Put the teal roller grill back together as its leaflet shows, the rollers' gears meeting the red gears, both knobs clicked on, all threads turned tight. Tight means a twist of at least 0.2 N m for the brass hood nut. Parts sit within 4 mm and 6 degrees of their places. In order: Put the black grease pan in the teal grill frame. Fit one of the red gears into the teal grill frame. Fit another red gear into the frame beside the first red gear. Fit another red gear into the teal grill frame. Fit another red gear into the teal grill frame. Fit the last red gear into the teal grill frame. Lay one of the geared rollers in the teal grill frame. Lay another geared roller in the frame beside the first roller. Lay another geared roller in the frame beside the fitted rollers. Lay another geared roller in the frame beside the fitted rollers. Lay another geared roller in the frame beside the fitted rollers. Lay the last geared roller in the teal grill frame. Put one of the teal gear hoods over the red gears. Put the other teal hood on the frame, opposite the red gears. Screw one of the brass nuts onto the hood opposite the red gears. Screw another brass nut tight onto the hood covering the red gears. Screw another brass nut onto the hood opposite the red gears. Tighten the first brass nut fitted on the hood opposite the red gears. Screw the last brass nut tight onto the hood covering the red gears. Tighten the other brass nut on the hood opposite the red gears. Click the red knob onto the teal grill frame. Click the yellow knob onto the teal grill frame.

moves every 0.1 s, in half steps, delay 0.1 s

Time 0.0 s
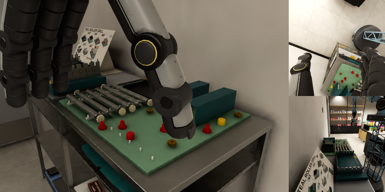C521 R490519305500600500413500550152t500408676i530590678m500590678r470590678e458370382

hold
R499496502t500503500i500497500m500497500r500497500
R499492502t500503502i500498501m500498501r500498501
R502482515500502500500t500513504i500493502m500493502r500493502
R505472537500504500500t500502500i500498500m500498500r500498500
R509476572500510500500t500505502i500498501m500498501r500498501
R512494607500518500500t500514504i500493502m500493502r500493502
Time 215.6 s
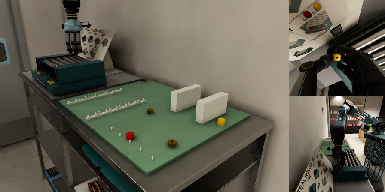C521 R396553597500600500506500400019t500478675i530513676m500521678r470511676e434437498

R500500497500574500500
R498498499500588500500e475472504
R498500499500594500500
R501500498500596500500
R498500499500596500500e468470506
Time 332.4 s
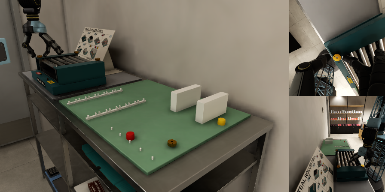C521 R354554564500600500598500518037t500469676i530618662m500529678r470619661e348392495

Ri500506495r500505496
Rr500503498
hold
R502500501t500502500i500501499m500498500
Rt500505500m500495500
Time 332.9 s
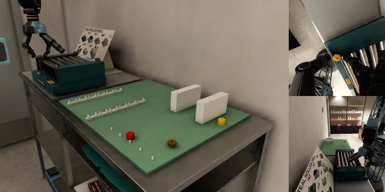C521 R354554563500600500598500520036t500469676i530624657m500529678r470625657e349391495

hold
Rt500505500m500495500
Rt500505500m500495500
Rt500505500m500495500
Rt500505500m500495500
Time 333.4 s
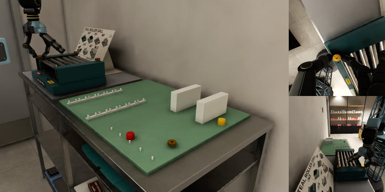C521 R354554563500600500598500520022t500476676i530625657m500522678r470625657e349391495

Rt500502500m500499500
Rt500506498i500497502m500489496r500498501
Rt500513495i500493506m500479491r500495504
R500500500500502500500t500519492i500493506m500471486r500493506
R500500500500508500500i500492506m500472487r500492506
R500498500500520500500i500492506r500492506
R498498499500548500500t500518493i500492506r500492506
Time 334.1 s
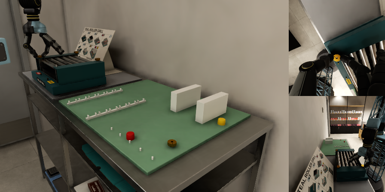C521 R354554563500600500599500516017t500478675i530616664m500519677r470616664e348392495

R498500499500578500500i500492505r500492505
R498500499500594500500i500492505r500492505e463504499
R498500499500592500500i500492505r500492505
R498498499500566500500i500492505r500492505
R498498499498536499500i500492504r500492505
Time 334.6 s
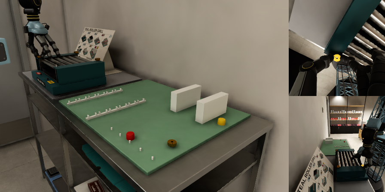C521 R354554563500600500586500449017t500479675i530604672m500520677r470605671e339392495

hold
R500500500
R500500500500500500500i500496501r500499500
hold
R500500500500502500500
R500500500500508500500m500472488r500498501
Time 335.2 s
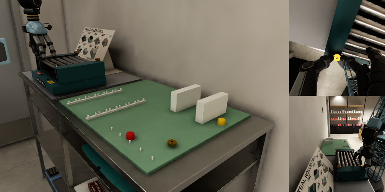C521 R354554563500600500581500441017t500479675i530594676m500520677r470598675e338393495

R500500500500518500500
R498500499500540500500
R498500499500558500500
R498500499500552500500
R500500500500532500500
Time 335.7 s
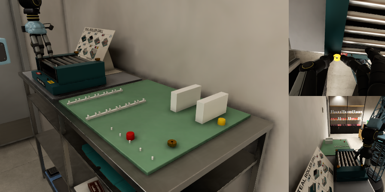C521 R354554563500600500559500419017t500479675i530594676m500520678r470596676e334394495

R500500500500514500500
R500500500
hold
hold
R500500500500506500500
R500500500500516500500
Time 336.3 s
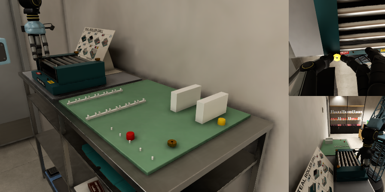C521 R354554563500600500552500414017t500479675i530594676m500520678r470596676e333394495

R500500500500536500500
R500500500500550500500
R500500500500544500500
R500500500500526500500
R500500500500512500500
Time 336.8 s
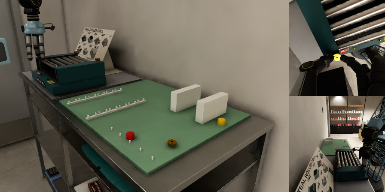C521 R354554563500600500524500403018t500479675i530594676m500520678r470596676e329395495

hold
hold
Rt500513495m500478491r500499500
Rt500504499m500492498r500499500
R498498499t500499500m500500501r500501500
Rm500501500r500501500
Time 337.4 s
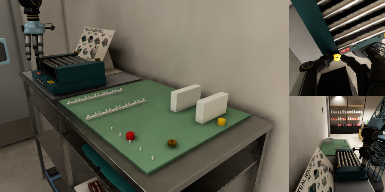C521 R354554563500600500521500402020t500478676i530594676m500521679r470595676e328395495

R501500498500496500500
R503502500500486500500t500499500m500500499
R503500500503466500500t500497499i500504498m500503499r500503498
R501500498506448502500t500492500i500512494m500507499r500512494
R503502497505442504500t500492500i500516491r500517490
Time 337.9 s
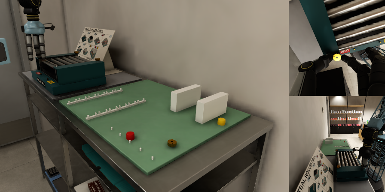C521 R354554563499600502542502409027t500474675i530598674m500525678r470600674e332393494

R504502498505448504500t500495500i500521488r500516490
R500504500503466503500t500498500i500515491r500510493
Ri500511492r500511492
R498502499500496500500i500507494r500509493
Ri500506495
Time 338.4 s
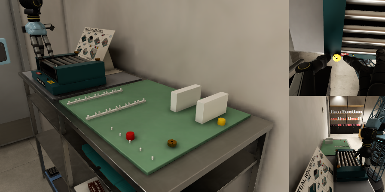C521 R354555563497600503564504423037t500469675i530620661m500529678r470620661e338392494

Rr500504496
Ri500502498r500503497
Rt500499501
R502500501
R503500503
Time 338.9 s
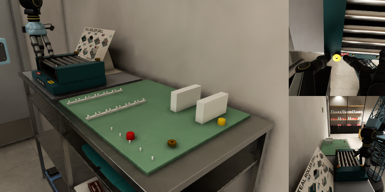C521 R354555563497600503564504424037t500469676i530624657m500529678r470624657e338392494

hold
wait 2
Rt500504500m500498501
Rt500506500m500496501
hold
Rt500506500m500494500
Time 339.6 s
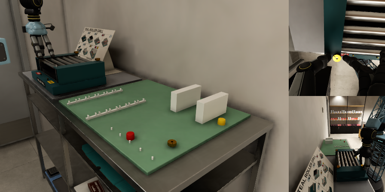C521 R354555564497600503564505424031t500472676i530624657m500527679r470625657e338392494

Rt500506500m500494500
Rt500506500m500494500
Rt500506500m500494500
Rt500502499m500497499
Rt500511496i500497503m500482493r500497503
Rt500521491i500494505m500467484r500493506
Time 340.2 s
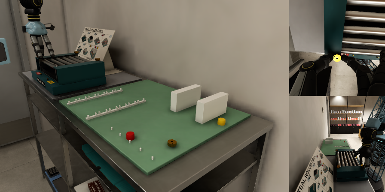C521 R354554563497600503564505424021t500477676i530624657m500521679r470624657e338392494

Rt500529486i500493506m500458476
Rt500528487i500492506m500459477r500492506
R500502500500506500500i500492506m500459477r500492506
R501502498500514500500i500492506r500492506
R501502498498534499500i500492505r500492505
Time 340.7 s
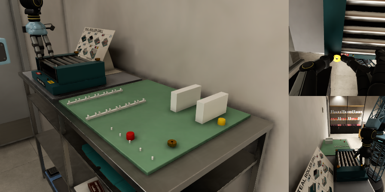C521 R354555563497600504562505422018t500479675i530614665m500520678r470614666e338392494

R498502499498562499500i500492505m500459478r500492505
R498502499500570500500i500492505r500492505
R500502500500550500500i500492505r500492505
R503502500500526500500i500492504r500492504
R503502500498512499500i500493503r500495502
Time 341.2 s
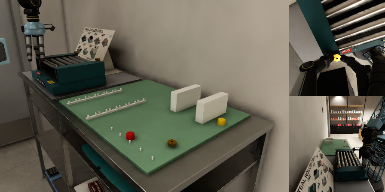C521 R354555563498600504524504403017t500479675i530602673m500520677r470602673e331394494

Ri500495502r500497501
Ri500496502r500496502
hold
Rt500514494i500499500m500478491r500499500
R501500498t500501500i500502499m500499500r500502499
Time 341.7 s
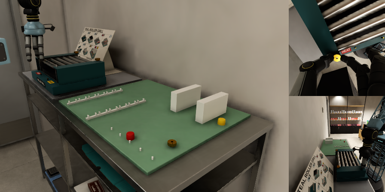C521 R354555563499600504522504402018t500479675i530595676m500520678r470595676e330394494

Rt500499500m500501500
hold
R500500500502496501500t500500499
R502500501500486500500t500499500m500501500
R503500500500466500500t500496500i500502499m500504500r500502499
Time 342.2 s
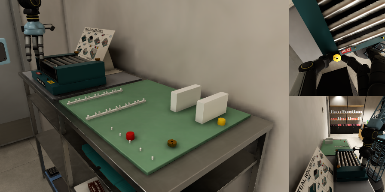C521 R354554563499600504525504403023t500476675i530597675m500522678r470598675e331394494

R503498500500442500500t500492500i500514492m500508500r500514492
R503498500500428500500t500491500i500517490m500506500r500517490
R503498500500424500500t500495500i500516490r500516490
R500502500500440500500i500513491r500515489
R499502502502464501500i500510492
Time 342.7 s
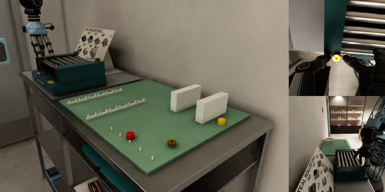C521 R354554563497600503573504432037t500468676i530615664m500529678r470617664e339392494

R500502500502486501500i500508493r500508494
Ri500506495
Ri500503498
Rr500501499
Rt500501500i500501500
Rt500503500m500496500
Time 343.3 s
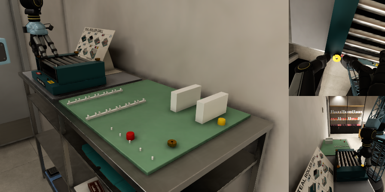C521 R354555563497600503577505437037t500469676i530625657m500529678r470623659e341392494

Rt500504500m500495500
Rt500504500m500495500
Rt500504500m500495500
Rt500504500m500495500
Rt500504500m500495500
Rt500504500m500499500
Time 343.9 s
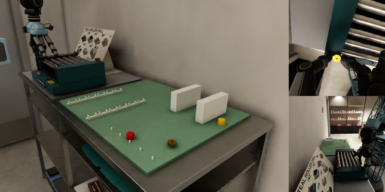C521 R354555563497600503577505437025t500474676i530625657m500522678r470623659e341392494

Rt500504500
Rt500504499i500499501m500491497r500501499
Rt500514494i500496504m500474489r500498502
Rt500524490i500493506m500461480r500494505
Rt500526488i500491507m500459477r500491507
R500500500498504499500t500526488i500490508r500491507
R500500500498512499500t500526488i500493505m500460478r500494504
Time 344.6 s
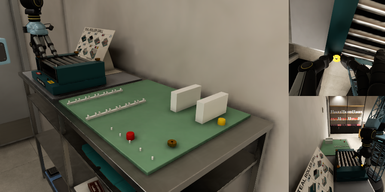C521 R355555563497600503577505437018t500477675i530614666m500519677r470614666e341392495

R500500500500536500500i500497502r500497502
R498500499500564500500i500498501
R497500497500570500500i500497502
R493500496500550500500i500495503r500502499
R494500498500526500500
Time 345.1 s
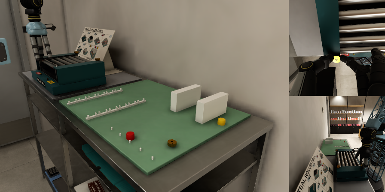C521 R355555564498600504546504411017t500478674i530608670m500519677r470606672e334393494

R496502499500510500500
Ri500497501
hold
Ri500497502
R497500500t500513495i500500501m500478491
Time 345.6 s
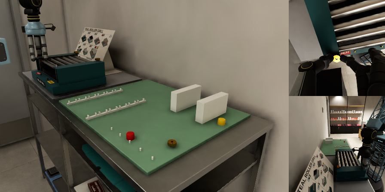C521 R355555563499600504539504408017t500478674i530602673m500518677r470608671e333393494

Rt500499500i500501500m500499500
Ri500501499m500501500
R497500500t500499500i500501499
R497500500500496500500i500501499
R498498499500486500500t500499500m500499500
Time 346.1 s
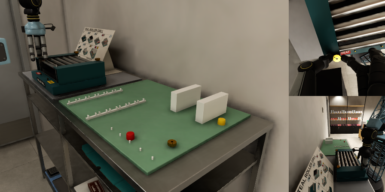C521 R354555563498600504540504408022t500476675i530603673m500522678r470608670e333393494

R501498499500468500500t500495500i500502499m500503499r500501499
R503500500500446500500t500490501i500511493m500508500r500509494
R501500501500446500500t500492501i500514491m500508500
R502502501500466500500t500495501i500512492m500505500r500511492
R500502500500486500500t500499501i500508493r500510492
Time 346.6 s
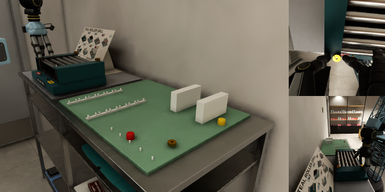C521 R355555563498600503569504428037t500468675i530616665m500529678r470616664e338392494

Ri500506495r500508493
Ri500507494
hold
Rr500504496
Rt500504500i500502498m500497500r500504496
Rt500505500i500501499m500496500
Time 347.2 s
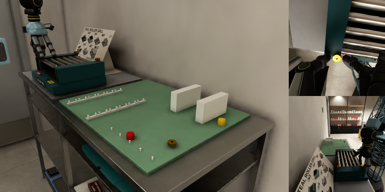C521 R354555563497600503570504429037t500469676i530624658m500529678r470621661e339392494

Rt500505500
Rt500505500m500496501
Rt500505500m500496501
Rt500505500m500495500
Rt500505500m500494500
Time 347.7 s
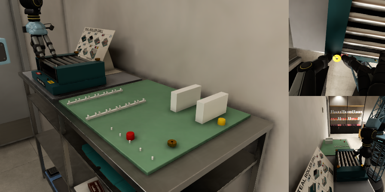C521 R354555564497600503570504429026t500474676i530625657m500523679r470620661e339392494

Rt500505500m500499500
Rt500505498m500492497r500504496
Rt500515494i500495504m500476490r500501499
Rt500524489i500493506m500462481r500498502
Rt500527487i500493506m500458477r500495504
R501502498499504502500t500527487i500492506r500493505
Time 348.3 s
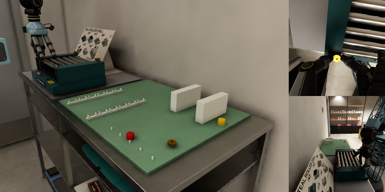C521 R355555564497600503570504429018t500478675i530619662m500520678r470617664e339392494

R500502497499512502500i500492506r500493505e502500501
R500500497500534500500t500527488i500492506r500493505
R497500497498564499500i500492505r500493505
R495500496498570499500i500492505
R494500498500552500500i500493504r500498501
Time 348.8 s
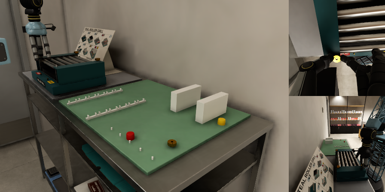C521 R355555563498600503540504409017t500479675i530607670m500519677r470607671e334393494

R498502499500528500500i500492504r500501499
hold
Ri500494503
Ri500494503
hold
